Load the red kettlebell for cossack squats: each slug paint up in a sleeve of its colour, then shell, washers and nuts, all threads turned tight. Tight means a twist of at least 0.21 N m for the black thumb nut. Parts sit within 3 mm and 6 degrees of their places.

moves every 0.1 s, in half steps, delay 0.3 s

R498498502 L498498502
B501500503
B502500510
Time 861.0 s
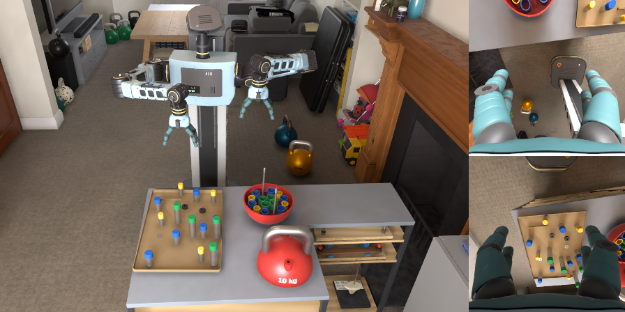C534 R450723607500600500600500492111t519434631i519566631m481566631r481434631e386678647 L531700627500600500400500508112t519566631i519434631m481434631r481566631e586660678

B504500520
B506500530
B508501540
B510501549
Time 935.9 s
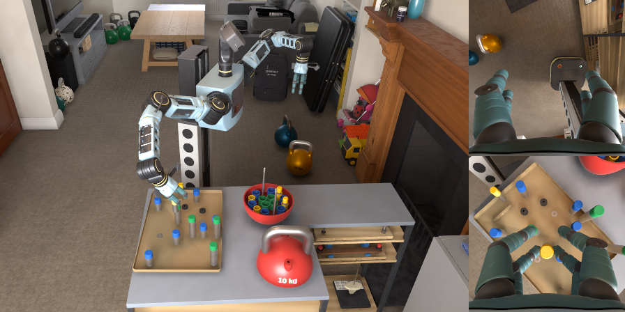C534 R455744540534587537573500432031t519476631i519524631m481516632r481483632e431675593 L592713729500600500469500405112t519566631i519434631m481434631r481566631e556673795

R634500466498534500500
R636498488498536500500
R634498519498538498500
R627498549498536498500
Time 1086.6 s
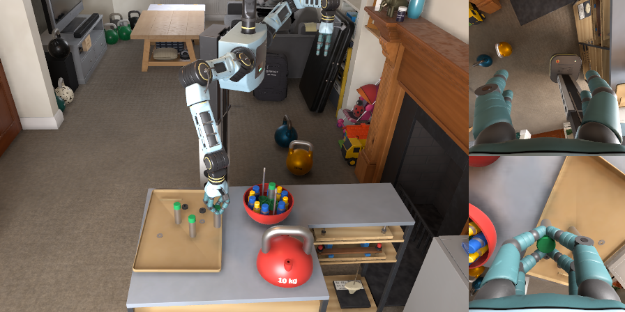C534 R490751533500600500410500457000t519493631i519506629m481506629r481493630e471636576 L617663731500600500469500405112t519566631i519434631m481434631r481566631e581623796

R510464512500502500500t499514494m500486493
R525438524500504500500
R549426544500506500500i500497499m500496498r500504498
R575432561500508500500m500494497r500507497e496450521
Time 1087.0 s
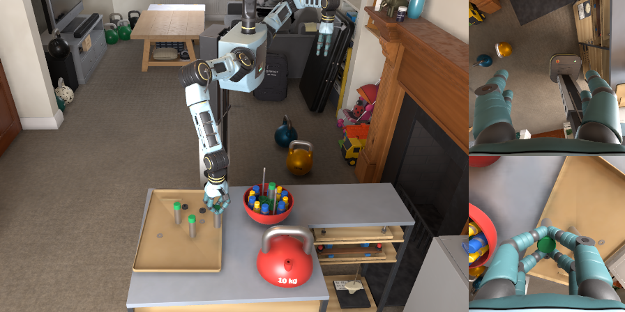C534 R490750533500600500410500457000t519495628i519506629m481506629r481494629e470635577 L617663730500600500469500405112t519566631i519434631m481434631r481566631e581623796

R596446577500510500500m500491495r500510494
R608460585500512500500m500488494r500512494
R613470590502514500500m500486493r500513493
R615474592502514498500r500507497
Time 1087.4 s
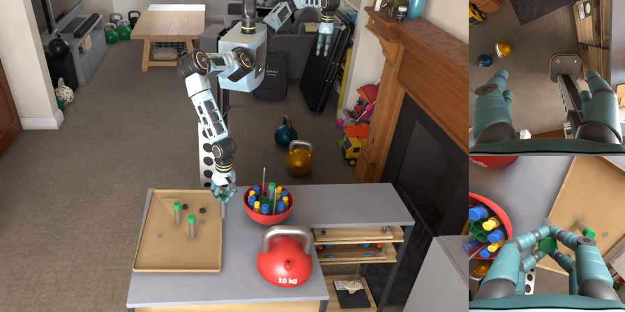C534 R498741540500600500408500460000t519498628i519509630m481507630r481494629e469628580 L617663731500600500469500405112t519566631i519434631m481434631r481566631e581623796

R614476594502514498500e522504486
R614478594500512498500e523516479
R607488590500512500500e527536470
R597502579500512500500
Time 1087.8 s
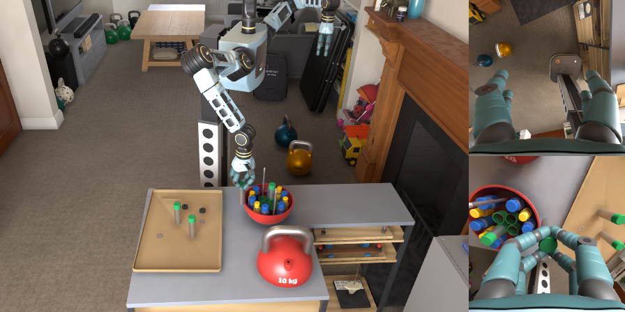C534 R519736555500600500405500468000t519498628i519510630m481506629r481494629e474624579 L617663731500600500469500405112t519566631i519434631m481434631r481566631e581623796

R568528556
R539548531
R513546514
R501530506
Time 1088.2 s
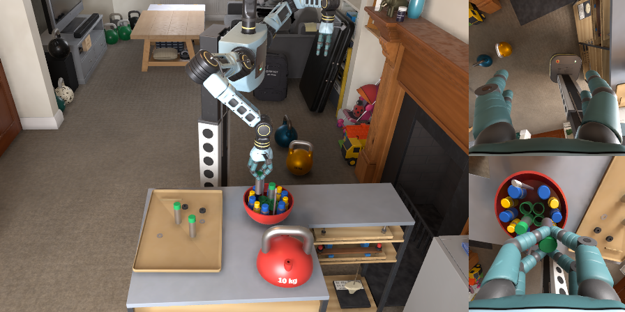C534 R535736568499600500403499474000t519498628i519510630m481506629r481494629e478630573 L617663731500600500469500405112t519566631i519434631m481434631r481566631e581623796

R498512502
R499502504500500498500
hold
R498498502
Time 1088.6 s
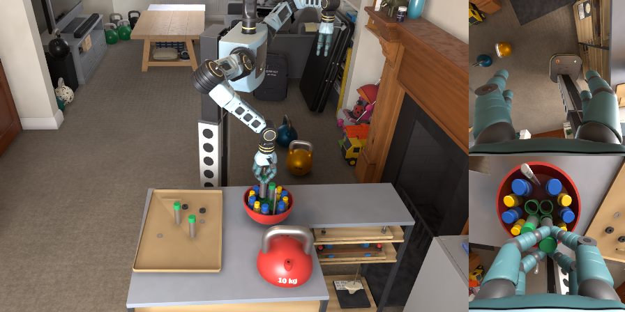C534 R537743569499600500403499475000t519498628i519510630m481506629r481494630e481635571 L617663730500600500469500405112t519566631i519434631m481434631r481566631e581623796

hold
hold
hold
hold
R498498502
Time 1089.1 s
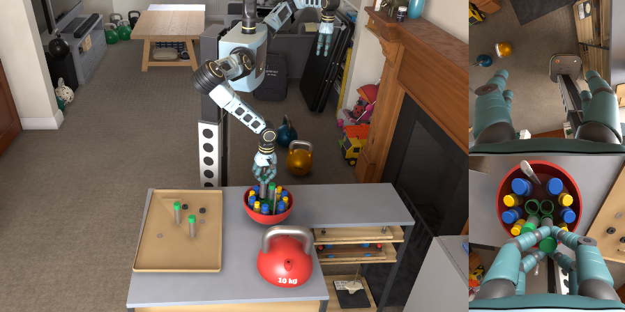C534 R537743570500600500403500475000t519498628i519510630m481506629r481494630e481635571 L617663731500600500469500405112t519566631i519434631m481434631r481566631e581623796

R499502504
hold
R498502502
R498500502
hold
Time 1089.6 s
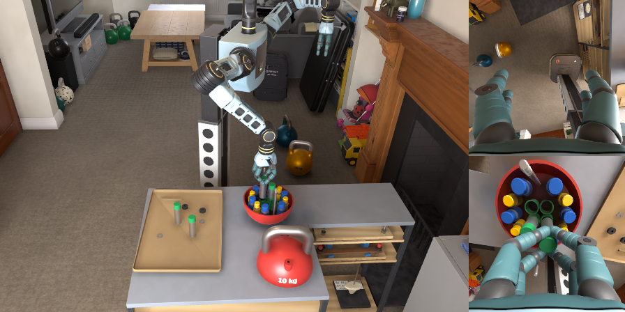C534 R537744570500600500403500475000t519498628i519510630m481506629r481494630e481635571 L617663731500600500469500405112t519566631i519434631m481434631r481566631e581623796

hold
hold
R500500502
R501506504
R500510502
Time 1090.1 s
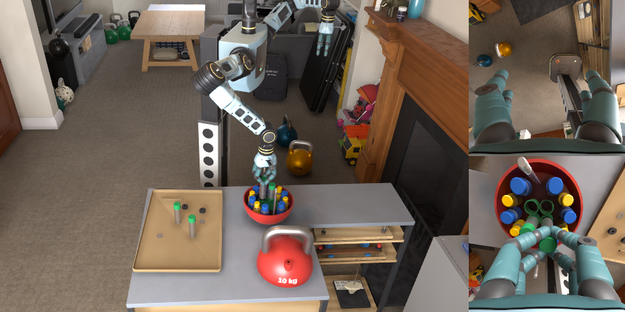C534 R537745570500600500403500475000t519498628i519510630m481506629r481494630e482636570 L617663731500600500469500405112t519566631i519434631m481434631r481566631e581623796

R498516502
R500522502
R500528502
R500532502
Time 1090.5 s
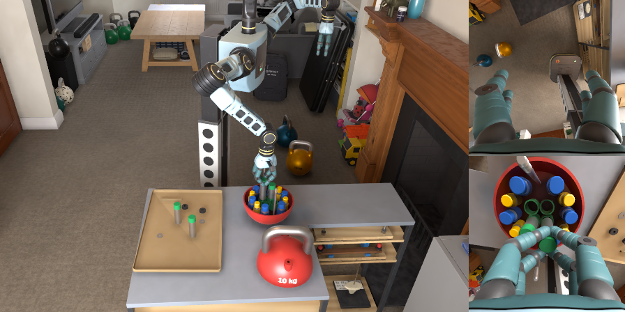C534 R537746570500600500403500475000t519498628i519510630m481506629r481494630e482637570 L617663731500600500469500405112t519566631i519434631m481434631r481566631e581623796

R498532500
R498524502
hold
hold
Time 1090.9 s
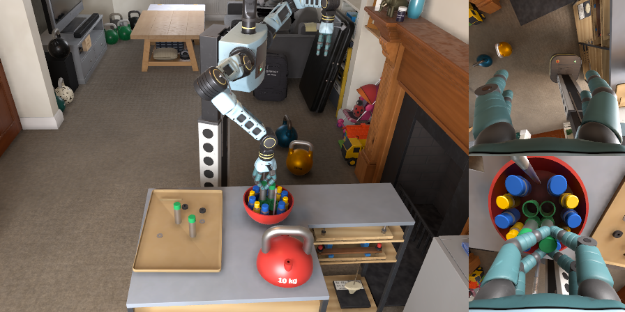C534 R537752570500600500403500475000t519498628i519510630m481506629r481494630e485641568 L617663731500600500469500405112t519566631i519434631m481434631r481566631e581623796

hold
hold
hold
R498502502t499505497i500496499m500498499r500502499
